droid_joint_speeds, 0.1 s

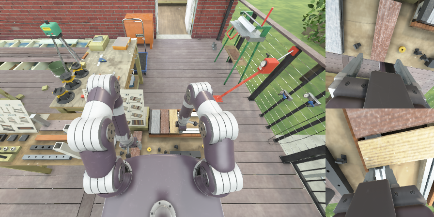R joints -9 49 36 88 -1 6 -81, 407 -138 57, 1 0 -100, 100 0 1, 30. L joints 3 32 41 127 0 -20 -2, 251 199 120, 1 0 -100, 2 -100 0, 94. Torso joints 879. Base. Head 0 55. Camera 16 -1 904, 57 0 -82, 0 -100 0

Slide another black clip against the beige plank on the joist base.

[-0.01, -0.44, 0.04, 0.36, -0.01, 0.03, 0.11, 0.57, 0.00, 0.00, 0.00, 0.00, 0.00, 0.00, 0.00, 0.00, -0.001, 0.000, 0.000, 0.00, 0.00, 0.00]
